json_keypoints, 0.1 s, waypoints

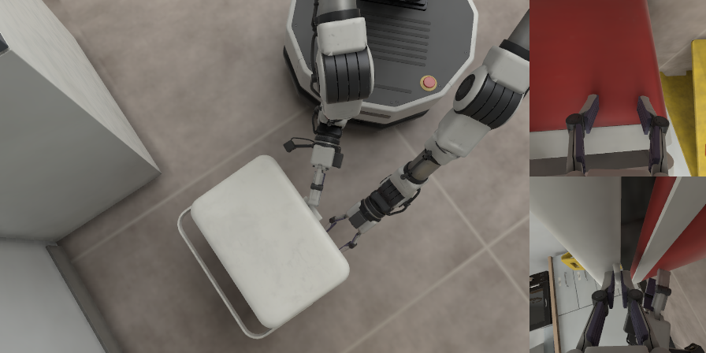R 573 -116 327, 98 -3 -22, -21 19 -96, 9. L 654 -38 228, 62 -51 -59, 68 72 9, 56. Camera 740 -206 1380, -19 -4 -98, -19 98 0
{"right": {"points": [455.6, -112.3, 353.5, 575.6, -118.7, 341.2, 569.7, -113.1, 313.6]}, "left": {"points": [579.2, 23.4, 299.8, 679.6, -10.5, 231.9, 627.9, -65.2, 224.9]}}

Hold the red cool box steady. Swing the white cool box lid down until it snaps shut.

{"right": {"points": [452.9, -110.9, 331.8, 572.6, -116.8, 320.3, 569.2, -113.4, 300.7]}, "left": {"points": [581.6, 22.1, 299.8, 682.1, -12.1, 232.2, 630.1, -67.1, 225.5]}}
